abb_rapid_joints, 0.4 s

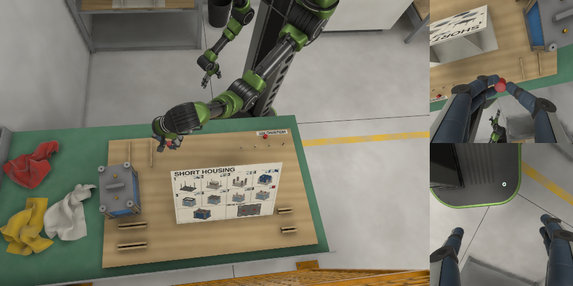R joints 1 -28 84 0 -95 -1, 129 -223 548, 0 0 -100, 100 0 0, 126, tips 0 -75 146, 12 74 147, -12 74 147. L joints 5 60 69 35 -103 136, 759 222 1152, 0 0 -100, 58 -81 0, 11, tips 0 15 145, 12 -12 147, -12 -14 146. Torso joints 603. Base. Camera 945 605 2075, -31 -27 -91, -76 65 7
T_ROB_R: MoveAbsJ [0.6,-28.2,83.8,-0.3,-95.4,-0.5], vmax, fine, tool0;
T_ROB_R: g_MoveTo 126.1;
T_ROB_R: Set_thumb [0.0,-74.9,145.6];
T_ROB_R: Set_index [11.5,73.7,146.7];
T_ROB_R: Set_middle [-11.5,73.7,146.7];
T_ROB_L: MoveAbsJ [5.5,60.2,68.8,35.0,-103.0,136.1], vmax, fine, tool0;
T_ROB_L: g_MoveTo 11.0;
T_ROB_L: Set_thumb [0.0,15.3,144.9];
T_ROB_L: Set_index [11.5,-11.8,146.5];
T_ROB_L: Set_middle [-11.5,-13.9,145.9];
Set_torso [603.3];
Set_base [0.0,0.0,0.0];

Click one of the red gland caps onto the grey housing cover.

T_ROB_R: MoveAbsJ [1.0,-27.7,83.3,-0.6,-95.6,-0.9], vmax, fine, tool0;
T_ROB_R: Set_index [11.5,73.6,146.8];
T_ROB_R: Set_middle [-11.5,73.6,146.8];
T_ROB_L: MoveAbsJ [5.2,60.8,67.0,34.6,-102.2,135.6], vmax, fine, tool0;
T_ROB_L: g_MoveTo 0.0;
T_ROB_L: Set_thumb [0.0,8.6,142.8];
T_ROB_L: Set_index [11.5,-5.0,143.6];
T_ROB_L: Set_middle [-11.5,-8.0,143.9];
Set_base [14.5,-12.9,1.3];
